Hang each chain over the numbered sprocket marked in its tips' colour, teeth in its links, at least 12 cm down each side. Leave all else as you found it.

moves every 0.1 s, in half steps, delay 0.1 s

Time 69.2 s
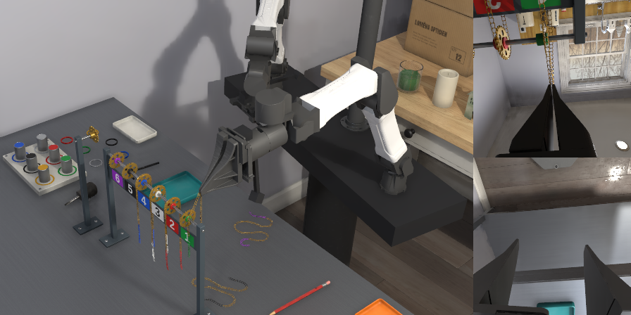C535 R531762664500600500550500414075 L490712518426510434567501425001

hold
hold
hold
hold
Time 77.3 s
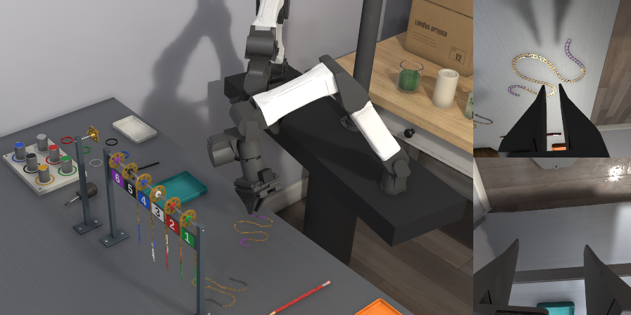C535 R531762664500600500550500414075 L522777586528591470577497563015

L500534503
L500540503
L500540503500500500500
L502538501
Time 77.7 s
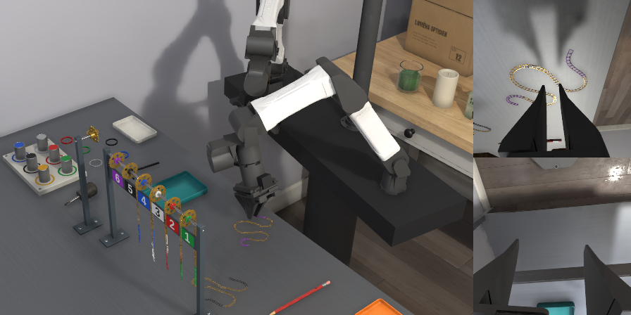C535 R531762664500600500550500414075 L521782586528591470577497563015

L500532503
L500524503
L502516501
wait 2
L502516501501500498490
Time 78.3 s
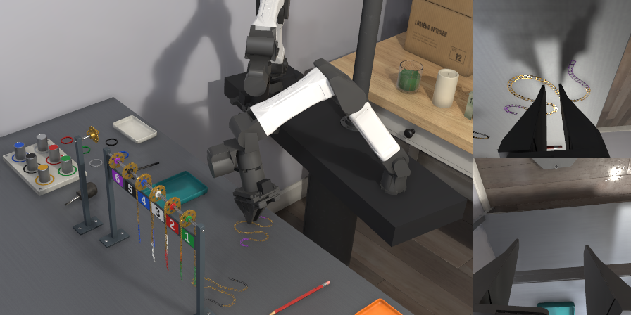C535 R531762664500600500550500414075 L521785586527591470577498563016

hold
hold
hold
hold
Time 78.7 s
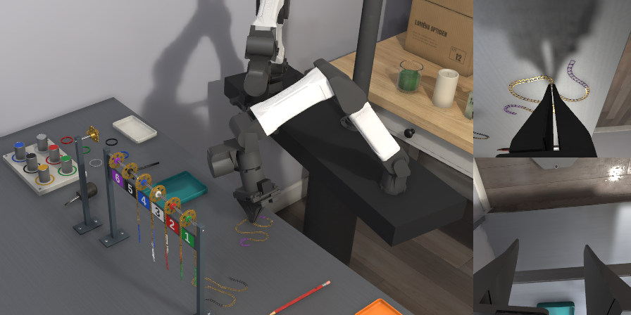C535 R531762664500600500550500414075 L521785586527591470577497563002

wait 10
L499510502
L497502500
L497490498500500500500
L492476497500500503500
L490462497502504504500
L487450498503508507500
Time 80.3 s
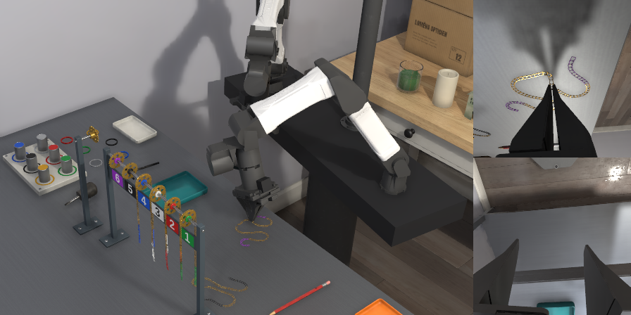C535 R531762664500600500550500414075 L521783586527591470577497563002

L482438497503516510500
L475432497502524514500
L462430495503534520500
L453430494501544523500
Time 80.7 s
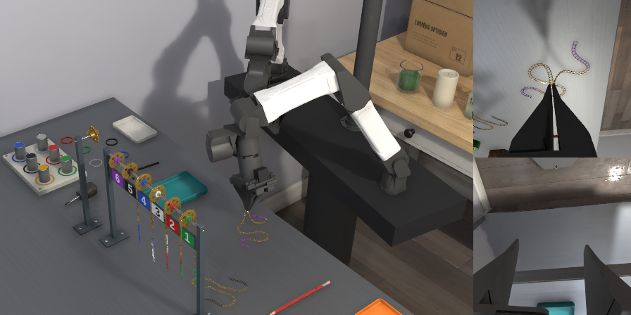C535 R531762664500600500550500414075 L518774586519593470584501555002

L450430491499550526500
L450428491496556527500
L453422491493556527500
L454418489489558526500
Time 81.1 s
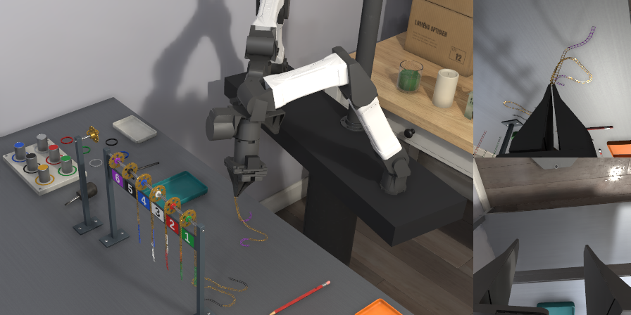C535 R531762664500600500550500414075 L510763585497594467595513528002

L458416490484558526500
L461416489480556525500
L462416488477554523500
L460416487474554523500
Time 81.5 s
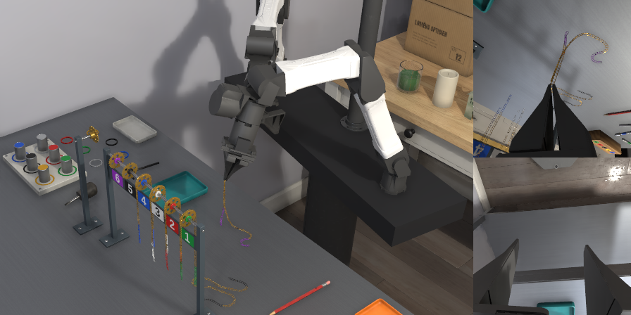C535 R531762664500600500550500414075 L503750583472589464596527493002

L453420486469554522500
L448426487468552521500
L440436484466548520500
L436442484466544517500
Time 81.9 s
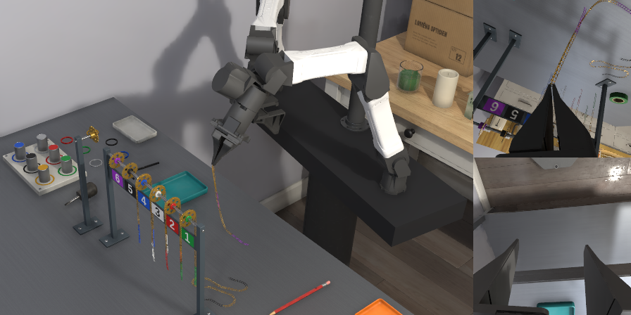C535 R531762664500600500550500414075 L495739581451579462585533459002

L430446485463542518500
L424448485463542518500
L425450488460540518500
L428446488458538517500
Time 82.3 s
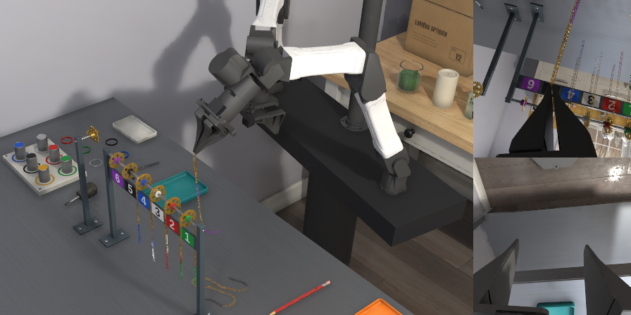C535 R531762664500600500550500414075 L484729578434564461568530433002

L433442491456536518500
L435436491456532518500
L441436490458530517500
L447440492461524517500
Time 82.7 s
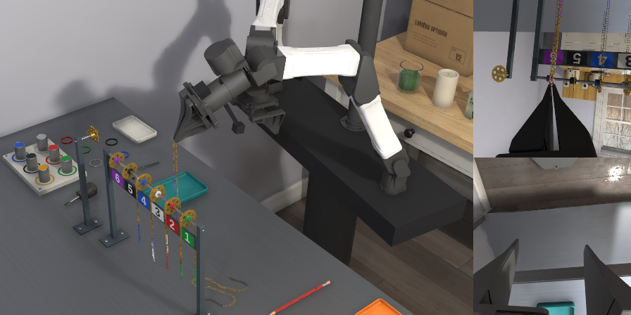C535 R531762664500600500550500414075 L473720576421548462550516415002

L457452494466520513500
L467462498473516510500
L477474498483510507500
L484484498489506505500
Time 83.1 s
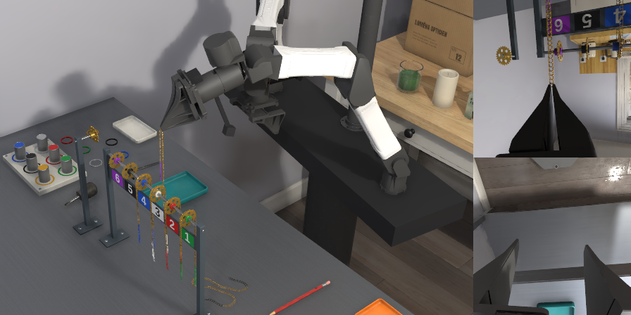C535 R531762664500600500550500414075 L466712575414535464540502408002

hold
hold
hold
hold
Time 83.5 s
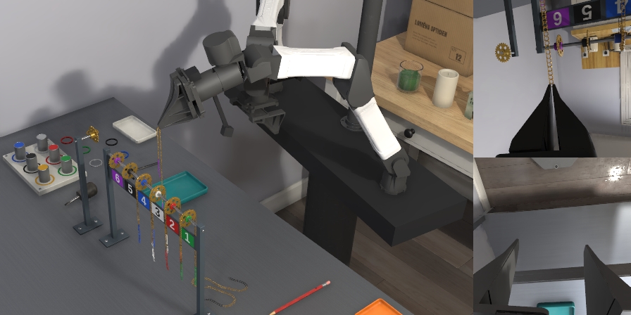C535 R531762664500600500550500414075 L466711575413534464539500408002

hold
hold
hold
hold
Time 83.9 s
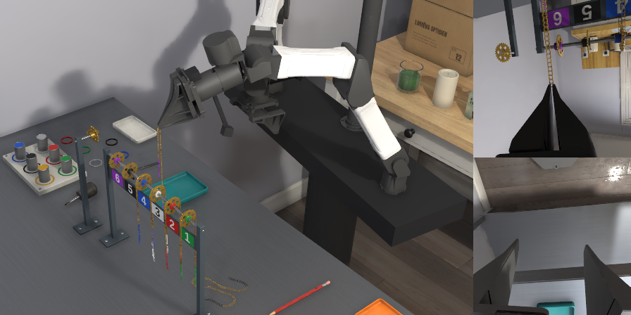C535 R531762664500600500550500414075 L466711575413534463539500408002

hold
hold
hold
hold
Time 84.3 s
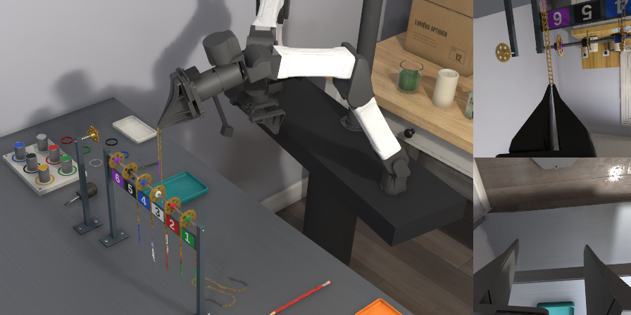C535 R531762664500600500550500414075 L466711575413534463539500408002

hold
hold
hold
hold
L490498497499502504500
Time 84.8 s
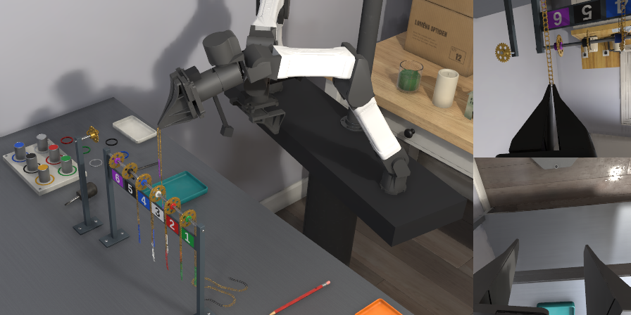C535 R531762664500600500550500414075 L466711575413534463539500408002

L484498491497502508500
L470484484492502519500
L459470471488500531500
L455458463485498541500
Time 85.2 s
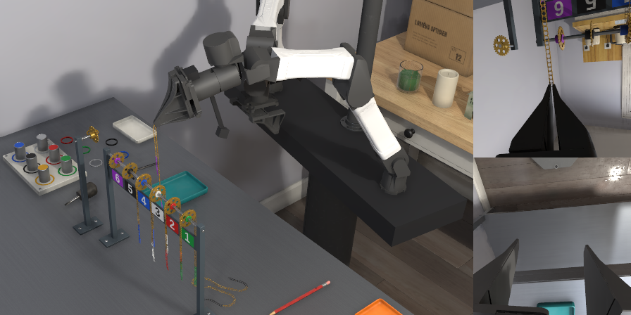C535 R531762664500600500550500414075 L463709573411526463538500408002

L457452460482498546500
L465448463480498549500
L474442467478500548500
L485442472478500548500
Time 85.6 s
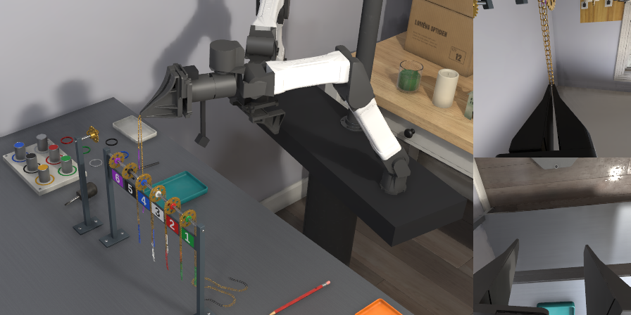C535 R531762664500600500550500414075 L456699567408497461539502408002

L493442475479498547500
L490444476481498543500
L483452476484500536500
L472470470489500526500
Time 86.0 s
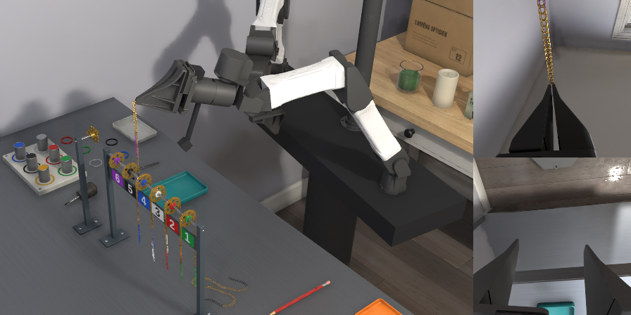C535 R531762664500600500550500414075 L454689563413468462539502408002

L464486467492500519500
L464498467494500515500
L470500469495500514500
L479498475495500514500
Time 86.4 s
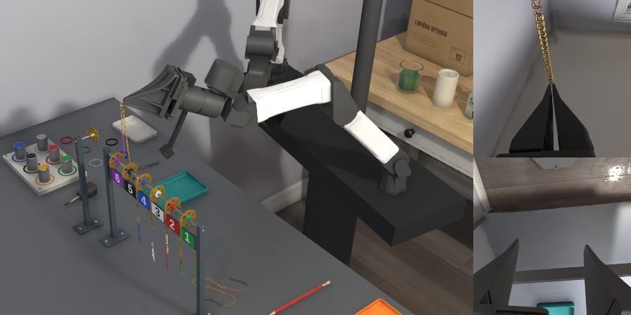C535 R531762664500600500550500414075 L448687557417458464539502408002

L485494480495500514500
L490492486
L495494489495500511500
L497498493497502508500
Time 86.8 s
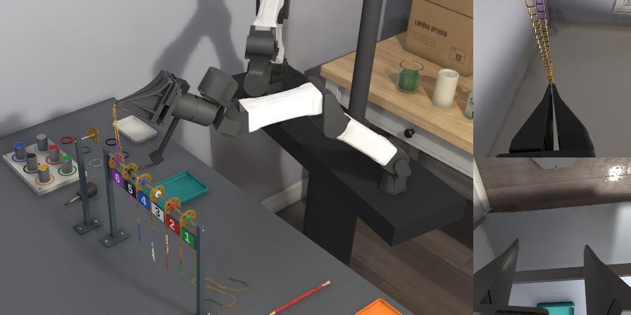C535 R531762664500600500550500414075 L445689554419454464539502408002

L495514497499502502500
L493528503503502495500
L489544505505500489500
L494552505506500485500
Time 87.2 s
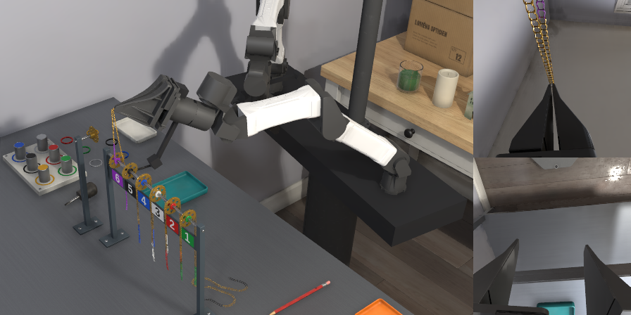C535 R531762664500600500550500414075 L445689555419453465538502408002

L497552510507500483500
L506552519508500479500
L514552529509500474500
L524546539510502473500
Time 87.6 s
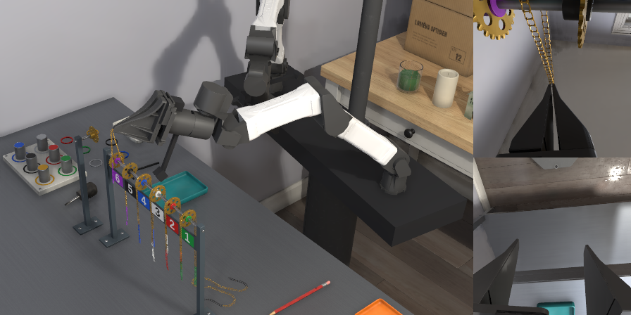C535 R531762664500600500550500414075 L444700556414464463539502408002

L532540545510502473500
L530534541509500477500
L520532534507500483500
L508528523
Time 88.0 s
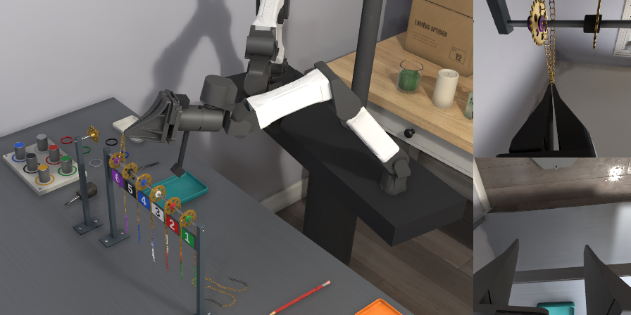C535 R531762664500600500550500414075 L448708563410480462538501408002

L500526514
L497522510
L499508509
L498502506
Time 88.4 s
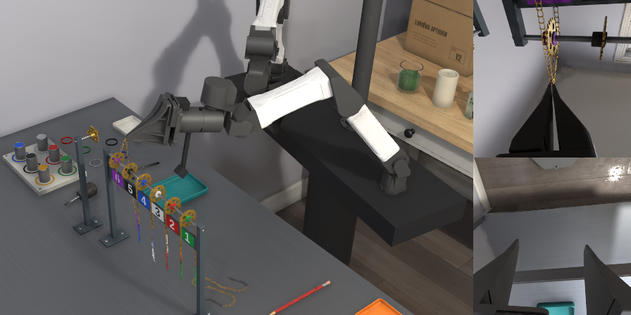C535 R531762664500600500550500414075 L448713565409483462538501408002

hold
L499502502
hold
hold
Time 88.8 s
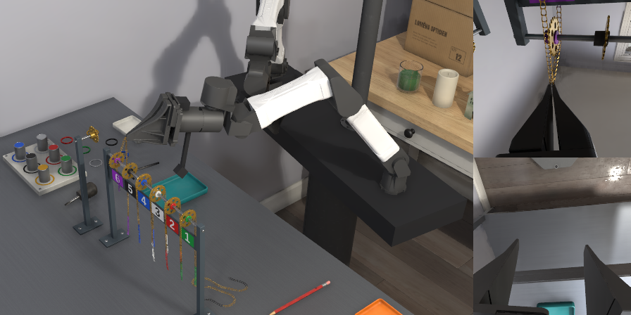C535 R531762664500600500550500414075 L448713565409482462538502407002

hold
hold
hold
hold
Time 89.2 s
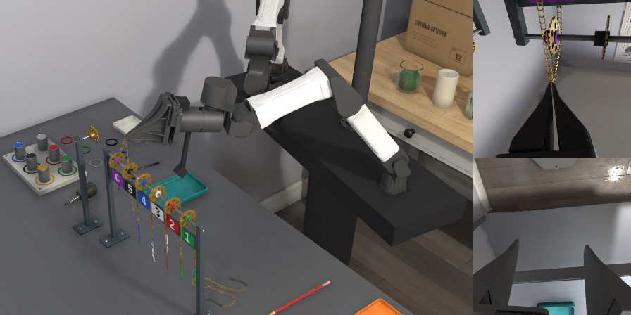C535 R531762664500600500550500414075 L448713566409482462538502407002

hold
hold
hold
hold
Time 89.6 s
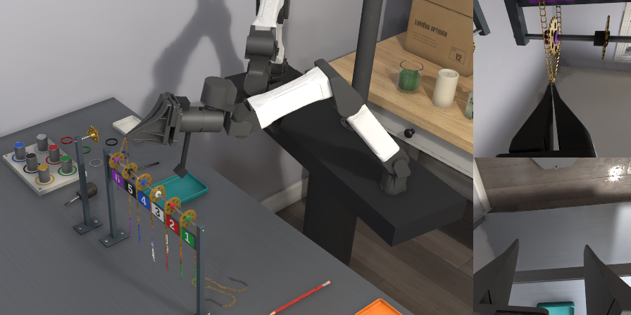C535 R531762664500600500550500414075 L448713566409482462538502407002

hold
hold
hold
hold
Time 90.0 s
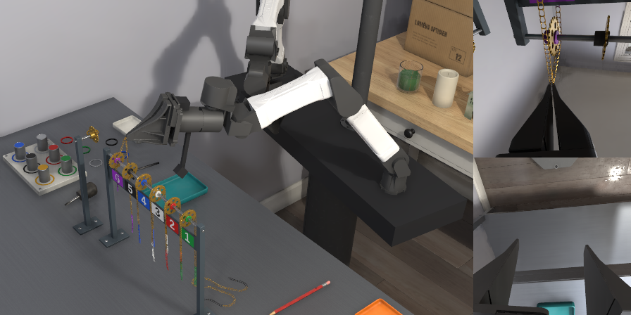C535 R531762664500600500550500414075 L448713566409482462538502407002

L497504498498498499500
L493504493
L487502491498496499500
L483500490500496500500
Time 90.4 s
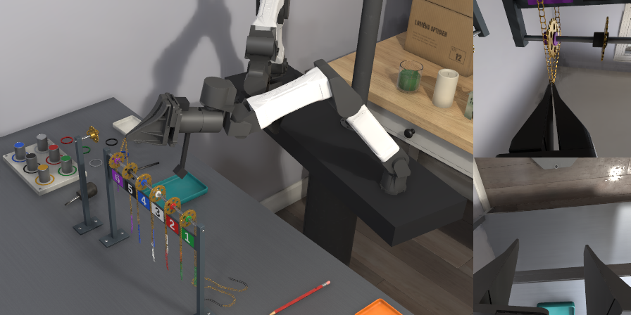C535 R531762664500600500550500414075 L448713565409483462539501408002

L481500482500494500500
L479500485500494500500
L478504482500492500500
L477508477498492499500
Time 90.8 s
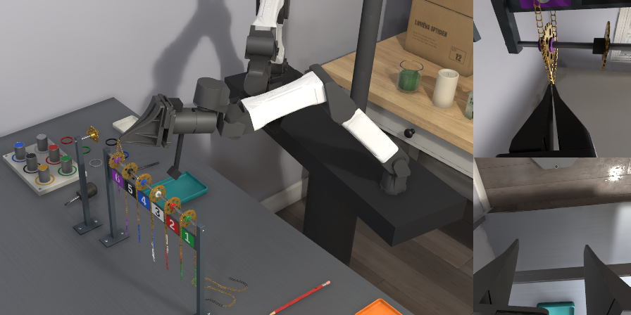C535 R531762664500600500550500414075 L445713562410483459541501409002

L477512477498492499500
L476516483498494499500
L478514479500492500500
L479512485500494500500
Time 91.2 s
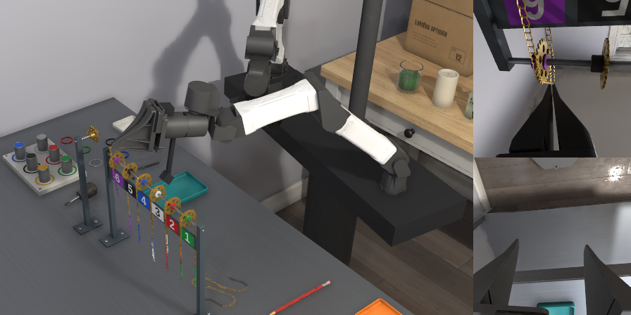C535 R531762664500600500550500414075 L441715559412483455545500411002

L487508484499494502500
L492502494
L497502493
L498504496500498500500
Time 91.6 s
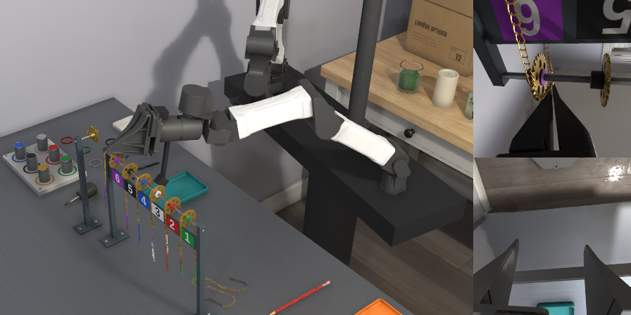C535 R531762664500600500550500414075 L439716557413483453548501412002

hold
hold
hold
hold
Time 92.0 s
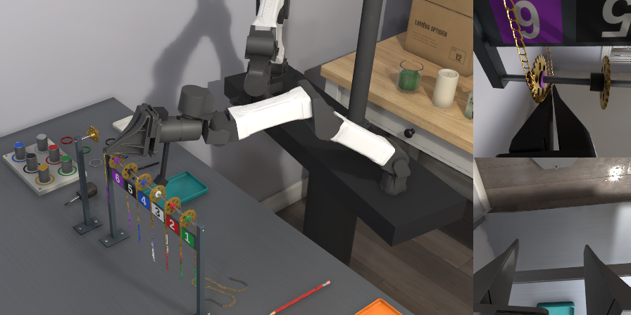C535 R531762664500600500550500414075 L439716557414483453548501412002

hold
hold
hold
hold
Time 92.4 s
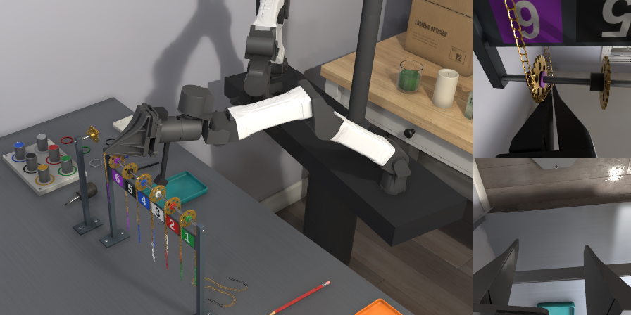C535 R531762664500600500550500414075 L439716557414483453548501412002

hold
hold
hold
hold
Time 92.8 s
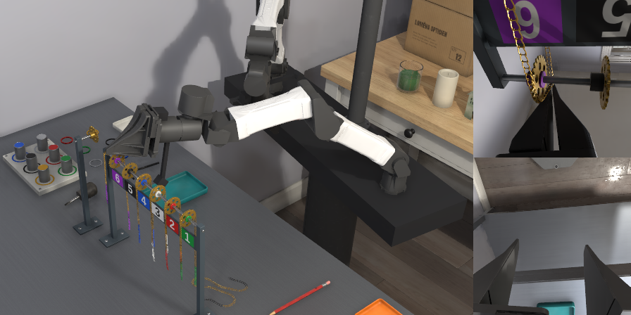C535 R531762664500600500550500414075 L439716557414483453548501412002

hold
hold
hold
hold
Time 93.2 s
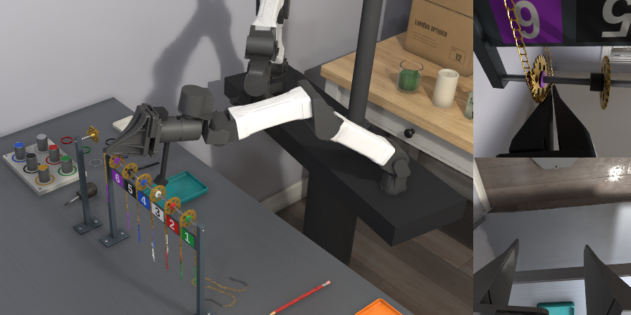C535 R531762664500600500550500414075 L439716557414483453548501412002

hold
hold
hold
hold
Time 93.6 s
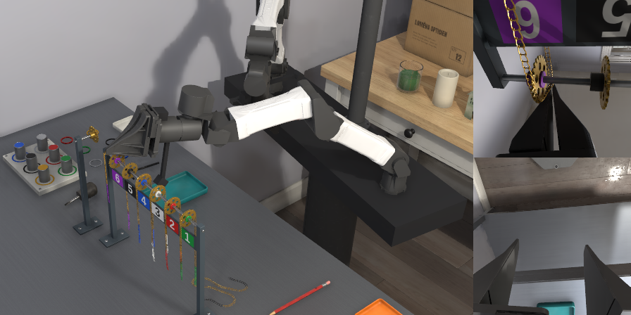C535 R531762664500600500550500414075 L439716557414483453548501412002

hold
hold
hold
hold
hold
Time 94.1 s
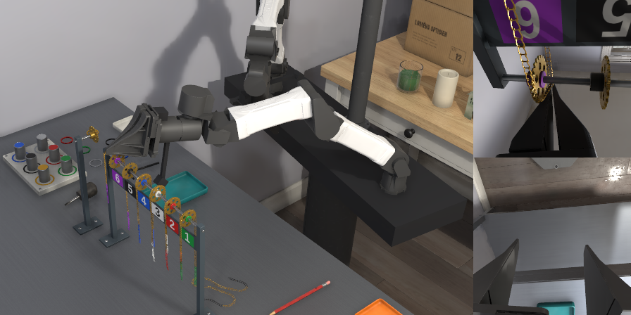C535 R531762664500600500550500414075 L439716557414483453548501412002

L498502499500500500508
hold
hold
L500500500
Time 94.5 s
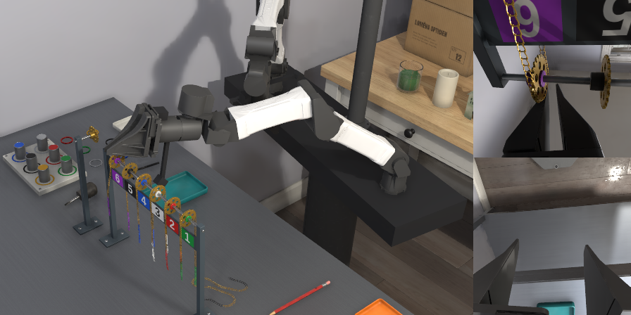C535 R531762664500600500550500414075 L439716556414483453548501412009

L502496504
L505490511499500502500
L511484513
L518480520
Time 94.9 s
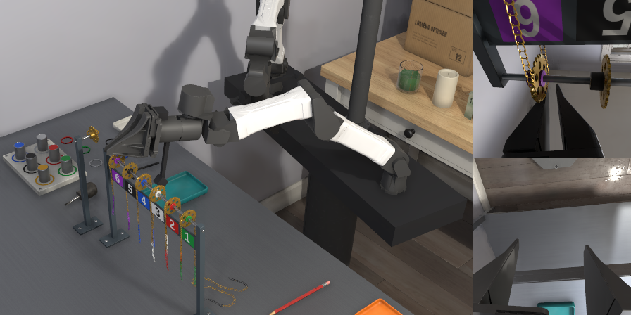C535 R531762664500600500550500414075 L439715557414482453548501412009

L527476527
L538478532
L549490538503500500506
L555514527511496495500
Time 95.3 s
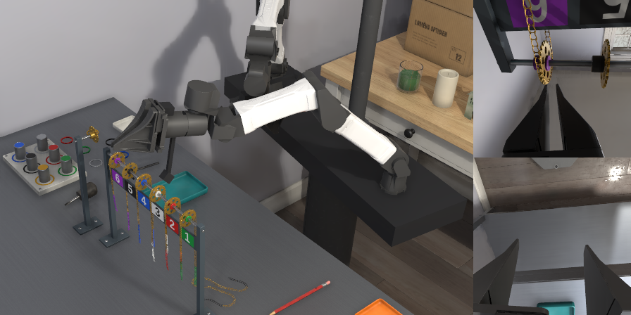C535 R531762664500600500550500414075 L443713561414482453548501412009

L553544505519490487500
L548572478532482479500
L541594460541476473500
L546612442549468469500
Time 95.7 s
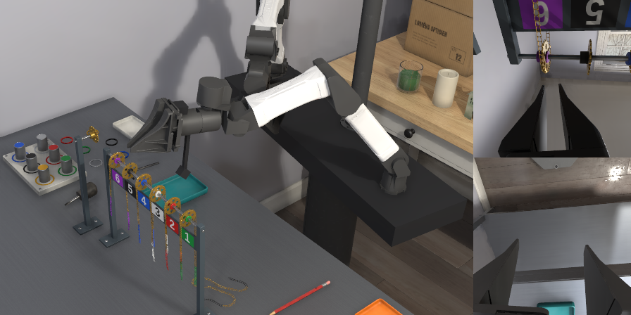C535 R531762664500600500550500414075 L451720562415493447552506415015

L558614433550460467500
L570610432549454469500
L580610436548452468500
L592608443543448467500
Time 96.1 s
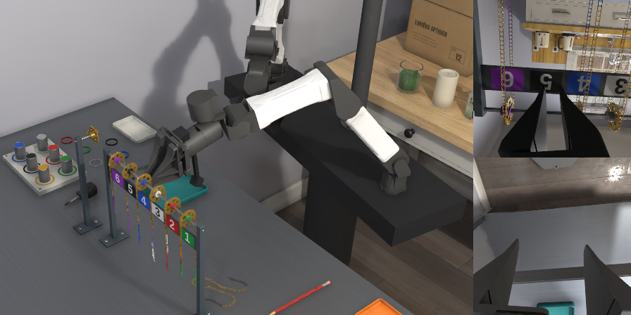C535 R531762664500600500550500414075 L460739552430525433571517432015

L604602447540446467500
L618592451536444467500
L625578456532442466500
L619572460525446469500
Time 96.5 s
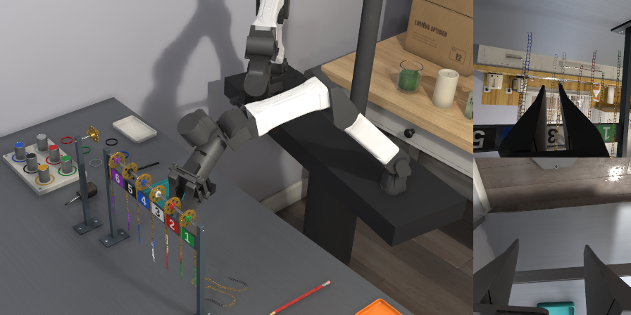C535 R531762664500600500550500414075 L477756543460554426591515461015

L603572465519452474500
L578576470512464479500
L549578473509474484500
L527566480505482489500
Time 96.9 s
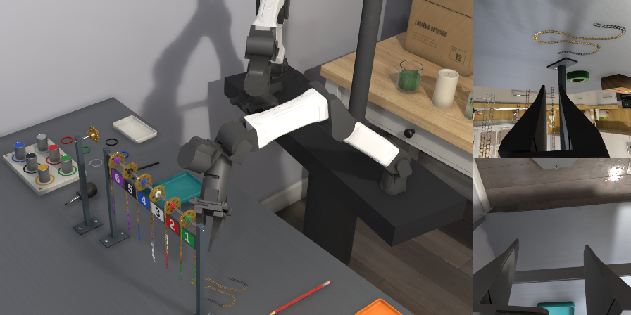C535 R531762664500600500550500414075 L495769537491568427599502490015

L512548486
L506528492500494497500
hold
hold
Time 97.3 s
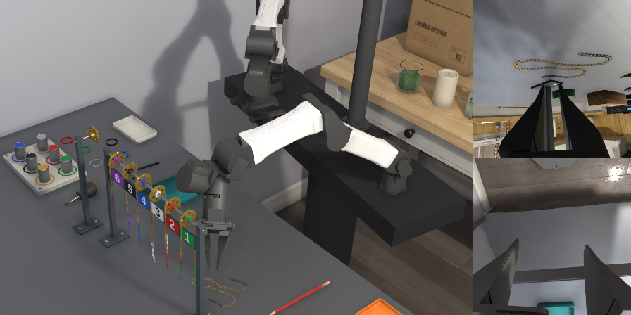C535 R531762664500600500550500414075 L498777535500570428600497497015

hold
L494510498500498500511
L487516501499500502500
L490528500
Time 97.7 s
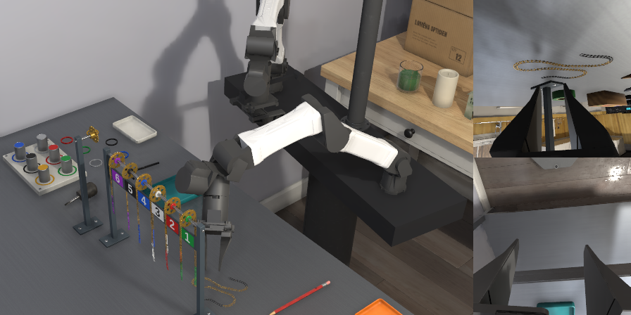C535 R531762664500600500550500414075 L497778535500570428600497497026

L490542503
L494550505500500497500
L498546506
L502536504
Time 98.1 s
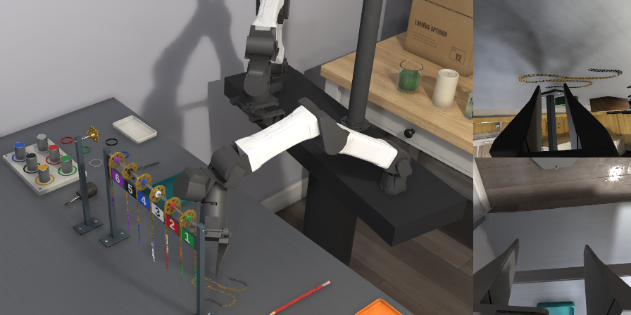C535 R531762664500600500550500414075 L496783535499569428600498497026

L502526501
hold
L499520504501500498500
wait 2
L500518503501500498479
hold
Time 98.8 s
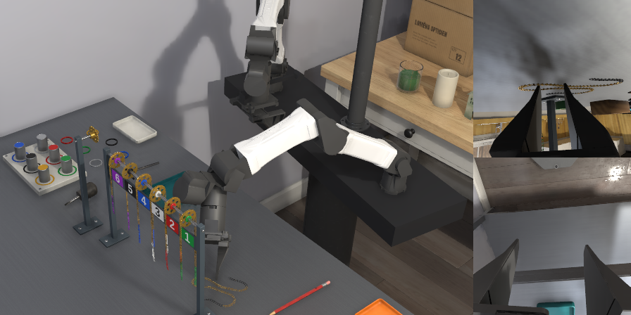C535 R531762664500600500550500414075 L496785535500569427600498497026

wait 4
L500512503
L502506504
L501494508
L506482509
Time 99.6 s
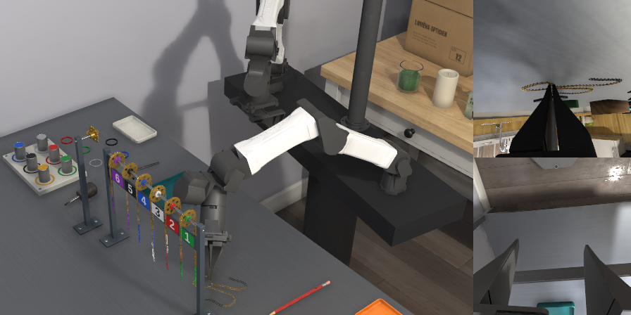C535 R531762664500600500550500414075 L496785535500569427600497497002

L506464512503502500500
L502446514503508502500
L493422517501514506500
L485402521500522510500
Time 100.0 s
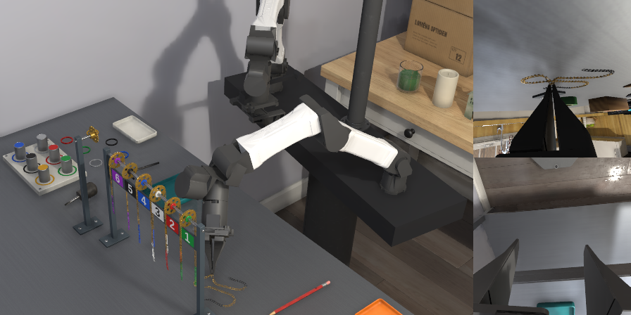C535 R531762664500600500550500414075 L497780537498570429600497495002

L480390528499530512500
L477384533498540513500
L473380542494548513500
L471374548491554513500
